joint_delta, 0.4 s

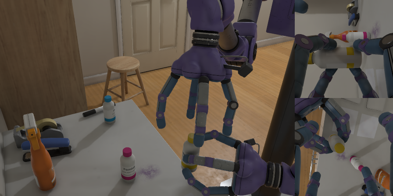R joints 50 -11 78 51 -140 118, 761 -131 220, 32 12 -94, 52 -85 7, 135, tips 0 -79 187, 99 0 184, 0 76 187, -98 0 184. L joints 38 -11 45 103 -75 -31, 765 -128 106, 32 -95 -3, -67 -21 -71, 53, tips 0 39 177, 36 3 177, -2 -34 177, -34 -4 177. Camera 1252 100 623, -68 -51 -53, -60 80 -1

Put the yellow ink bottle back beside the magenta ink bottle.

R500500500500500500560t500468492i547500474m500533493r453500474 L500500500500500500485t498483492i475481487m518522488r527520485
